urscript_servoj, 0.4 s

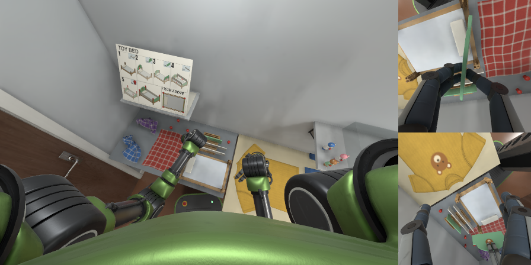R joints -3 -38 142 -30 -78 -129, 268 -264 324, 0 1 -100, -67 74 0, 126, tips 0 -75 146, 12 74 147, -12 74 147. L joints -37 1 95 -36 -92 -97, 432 30 217, -4 -5 -100, 66 75 -6, 0, tips 0 8 144, 12 -9 146, -12 -9 146. Torso joints 839. Base. Camera 96 -5 1066, 47 -3 -88, -6 -100 0
servoj([-0.0585, -0.6649, 2.4778, -0.5319, -1.3589, -2.2582]) # right
rq_move(0) # right
set_thumb([0.000, -0.075, 0.146]) # right
set_index([0.012, 0.074, 0.147]) # right
set_middle([-0.012, 0.074, 0.147]) # right
servoj([-0.6389, 0.0226, 1.6513, -0.6343, -1.6041, -1.6975]) # left
rq_move(255) # left
set_thumb([0.000, 0.008, 0.144]) # left
set_index([0.012, -0.009, 0.146]) # left
set_middle([-0.012, -0.009, 0.146]) # left
set_torso([0.839])
set_base([0.000, 0.000, 0.0000])

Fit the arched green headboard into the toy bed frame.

servoj([-0.5887, -0.0658, 1.7305, -0.6251, -1.7430, -1.5043]) # left
set_thumb([0.000, -0.014, 0.131]) # left
set_index([0.012, 0.012, 0.136]) # left
set_middle([-0.012, 0.012, 0.136]) # left
